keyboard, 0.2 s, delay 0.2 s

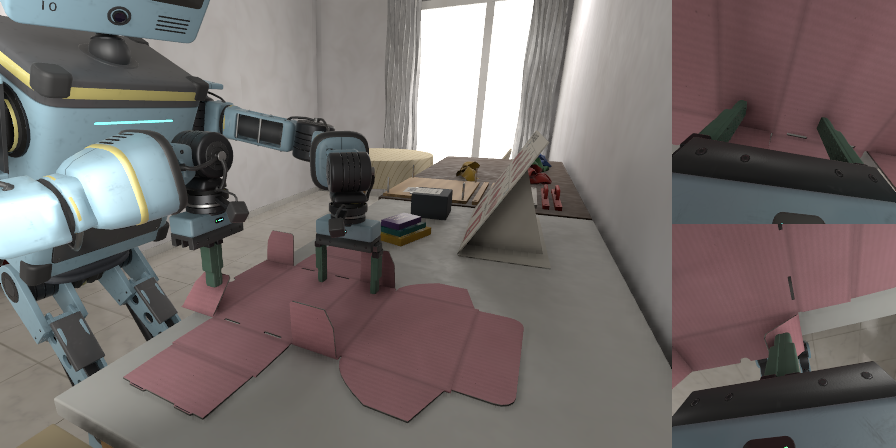R -207 275 582, -1 100 0, -47 0 -88, 0. L 21 316 658, 0 100 0, -89 0 46, 99. Base. Camera 331, 0 30 96, 100 0 0

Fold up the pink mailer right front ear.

R> d1 f11 w2
